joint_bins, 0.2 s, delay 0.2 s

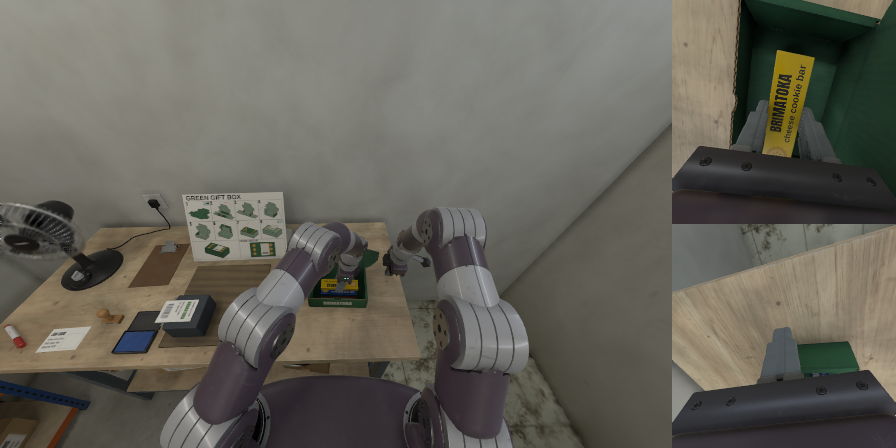R joints 4 35 29 84 15 23 -106, 520 -198 100, 17 9 -98, -99 4 -17, 0. L joints -30 54 16 71 -14 47 -51, 487 -8 76, 0 21 -98, 100 -1 0, 38. Torso joints 841. Base. Camera 26 -2 822, 73 1 -69, 1 -100 0

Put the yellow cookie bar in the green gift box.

128 128 128 128 128 128 128 0 128 128 128 128 128 127 128 97 128 128 128 128
